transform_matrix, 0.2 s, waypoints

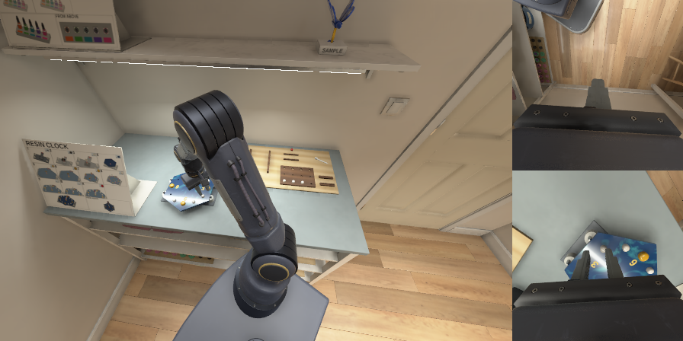R 449 -269 81, 0 0 -100, 21 98 0, 26. L 171 380 251, 1 0 -100, -48 88 0, 0. Base. Head -54 49. Camera 18 -63 686, 39 -53 -75, -81 -59 0
right matrix: -0.978 0.208 0.005 0.449 0.208 0.978 -0.003 -0.269 -0.005 -0.002 -1.000 0.081; gripper: 0.026
left matrix: -0.877 -0.480 0.006 0.171 -0.480 0.877 -0.002 0.380 -0.004 -0.005 -1.000 0.251; gripper: 0.000
base: 0.000 0.000 0.000
head: -0.937 0.847

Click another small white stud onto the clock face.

right matrix: -0.881 0.473 -0.002 0.378 0.473 0.881 -0.006 -0.347 -0.001 -0.006 -1.000 0.080
left matrix: -0.885 -0.466 0.010 0.171 -0.466 0.885 -0.002 0.380 -0.008 -0.006 -1.000 0.251
head: -0.935 0.847
